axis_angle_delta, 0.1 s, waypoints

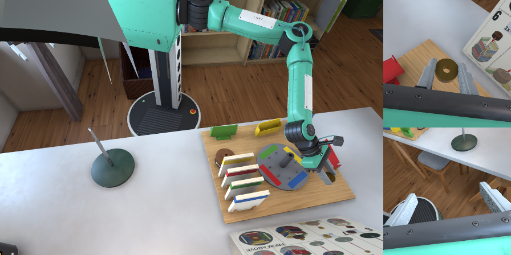R 382 -365 258, 34 79 -51, 91 -41 -4, 110. L 566 851 105, 35 74 -58, 90 -44 -2, 37. Base. Camera 981 428 790, -58 -12 -80, -25 97 3

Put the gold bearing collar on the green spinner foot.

right position: 0.1 0.0 0.0; rotation: 0.36 -0.83 -0.42 0.1
left position: 2.2 -8.7 4.0; rotation: -0.02 0.00 -1.00 16.1; gripper: 0.0
base: 0.0 0.0 0.0
